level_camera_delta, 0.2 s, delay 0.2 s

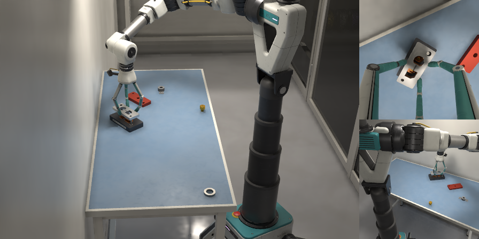R -216 1197 2053, 0 100 0, 74 0 67, 62, tips 0 -45 199, 28 18 199, -28 18 199. Base. Camera 2113, 1 52 85, 100 -1 0

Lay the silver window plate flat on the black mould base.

R501509500500500500485t500523497i496484497m504484498 B500500500
